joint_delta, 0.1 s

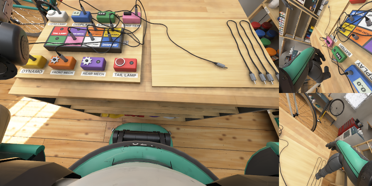R joints 119 55 -55 89 -105 103 -151, 573 -301 301, 0 0 -100, 100 0 0, 96, tips 15 -12 123, 21 106 124, 4 106 125, -13 107 122, -28 104 102. L joints 91 27 -31 54 79 -96 -84, 698 220 107, 34 -2 -94, 9 100 1, 10, tips 17 -29 106, 18 -65 108, 6 -44 74, -10 -40 66, -21 -39 60. Torso joints 127. Base. Head 3 53. Camera 190 3 311, 35 3 -94, 5 -100 -2

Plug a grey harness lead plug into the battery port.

R499500500500500500500500 L502474492470490522487501t500501500i500500500m500500500r500500500l500500500 B500500500
